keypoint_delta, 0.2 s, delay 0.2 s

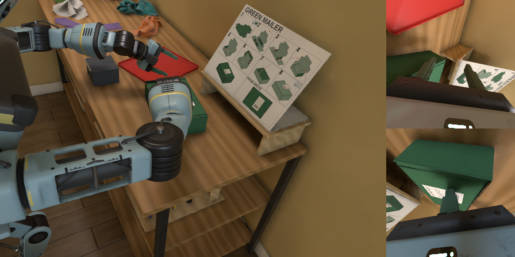R 8 654 872, 9 78 62, -80 43 -42, 0. L -24 618 1101, 82 50 29, 45 -86 24, 69. Base. Camera 747, 8 65 76, 99 -12 0

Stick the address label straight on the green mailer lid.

R506469491525489510475515484 L500501500 B500500500
